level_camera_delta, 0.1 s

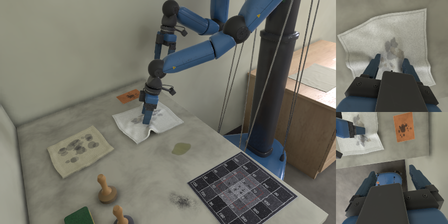R -66 431 1036, -25 95 -18, -57 0 82, 94. L -154 580 796, -35 94 -5, -13 0 99, 64. Camera 1478, -6 58 81, 100 10 0

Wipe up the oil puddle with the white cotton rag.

R499500500 L504504501500500499490
